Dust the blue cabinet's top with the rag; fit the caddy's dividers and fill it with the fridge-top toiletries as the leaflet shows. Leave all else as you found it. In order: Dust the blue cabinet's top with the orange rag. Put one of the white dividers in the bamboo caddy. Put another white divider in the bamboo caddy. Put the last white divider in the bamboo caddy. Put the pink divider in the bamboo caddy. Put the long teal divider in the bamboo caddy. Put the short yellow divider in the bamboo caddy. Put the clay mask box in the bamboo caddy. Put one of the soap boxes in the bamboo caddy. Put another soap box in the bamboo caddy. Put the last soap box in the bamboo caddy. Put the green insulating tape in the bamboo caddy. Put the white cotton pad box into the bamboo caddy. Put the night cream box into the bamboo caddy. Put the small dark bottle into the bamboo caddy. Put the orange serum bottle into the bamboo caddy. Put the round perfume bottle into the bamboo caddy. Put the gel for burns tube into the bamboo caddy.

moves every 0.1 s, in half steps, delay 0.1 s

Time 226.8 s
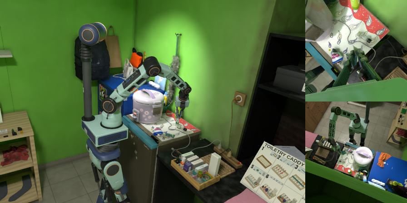C523 R566695642499593537600500505011e506585572

R516506393498506502500e484502442
R518506393500506502500
R519504388500508500500
R517502391500508500500
R516504393498506500500
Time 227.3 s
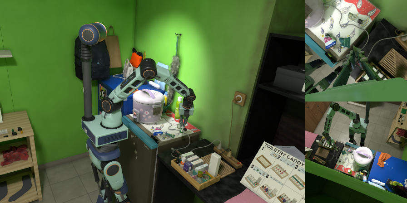C523 R570696612501593537600500498011e501585557

R517504391498506500500
R517504391500508500500
R517504389500508500500
R517506391500508500500
R518504393500506500500
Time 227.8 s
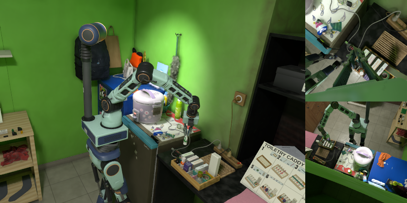C523 R575697582503593537600500492011e496588545

R518504393500506500500
R517504389498508500500
R518504393500508500500
R517504391500508500500
R516506393500508500500
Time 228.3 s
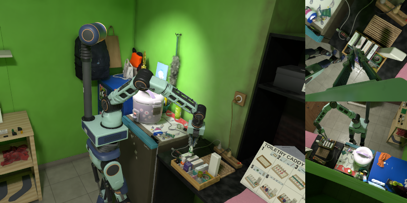C523 R579698552505593537599500485011e495595534

R516508403500506500500
R512518435498504500500
R506526468
R500518492
hold
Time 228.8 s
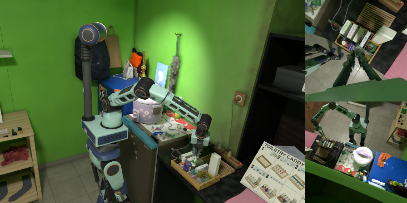C523 R582702534506593537598501481011e498604527

R500500500
hold
hold
hold
R500512502500500498500
